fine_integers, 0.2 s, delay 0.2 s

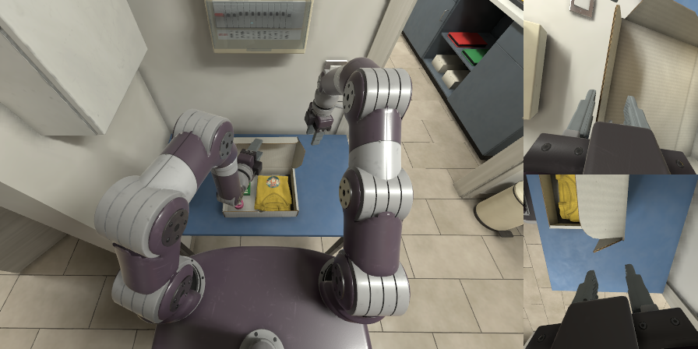R 560 -187 295, 0 3 -100, 98 22 1, 43. L 513 13 286, 91 -35 -21, -22 0 -97, 44. Base. Head 0 58. Camera 13 -1 912, 53 0 -85, 0 -100 0
55958,-18677,29531,-19509,-24360,-429,4280,51286,1271,28578,-12143,16246,-13912,4414,0,0,0,1,10117

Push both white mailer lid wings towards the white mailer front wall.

56077,-18677,28871,-19355,-24342,-763,4280,48575,2568,31003,-14304,17600,-12658,4114,-5,1,0,-4,10116
